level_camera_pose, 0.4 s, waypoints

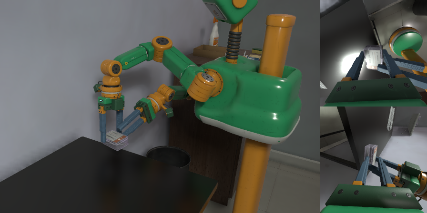R -97 456 932, -61 40 -68, -28 -92 -28, 26. L -133 474 925, 3 99 -14, 68 8 73, 55. Camera 519, 2 36 93, 100 -6 0
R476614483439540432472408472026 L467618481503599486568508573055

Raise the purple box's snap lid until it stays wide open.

R476610481438536430475407474022 L467621482502599487567509574045
